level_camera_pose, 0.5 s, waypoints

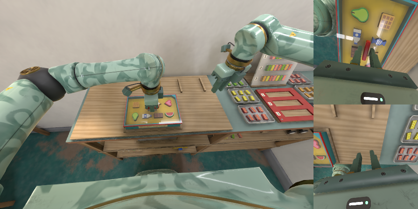R 267 340 313, 0 100 0, 95 0 32, 25. L -21 401 259, 0 100 1, -6 -1 100, 23. Base. Camera 487, 0 83 56, 100 0 0
R567585328500600500595500532025 L495600315500600501494499600023 B500500500

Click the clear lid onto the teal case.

L477586314500600501494499600023
